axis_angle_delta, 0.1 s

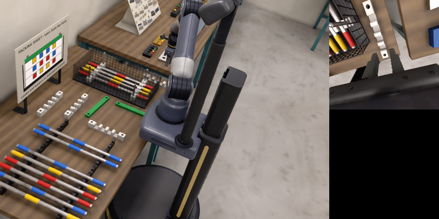R 232 -410 959, 1 0 -100, -5 -100 0, 27. Base. Camera -166 1386 2137, 14 -76 -64, -91 -35 21

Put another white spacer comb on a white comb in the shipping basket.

position: -0.7 -0.4 0.0; rotation: -0.46 0.88 -0.07 0.3
base: 0.0 0.0 0.0
